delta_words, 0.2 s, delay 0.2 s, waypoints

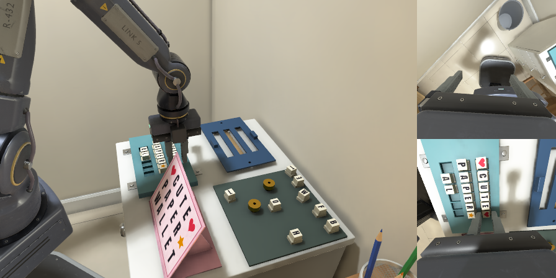R -79 463 570, 0 100 0, 95 0 31, 23. L -532 268 793, 0 100 0, 89 0 -46, 110. Base. Camera 1226, 0 58 82, 100 1 0

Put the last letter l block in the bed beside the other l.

R right 15 up 30 near 12 ccw 12 L right 0 tipaway 0 B500500500
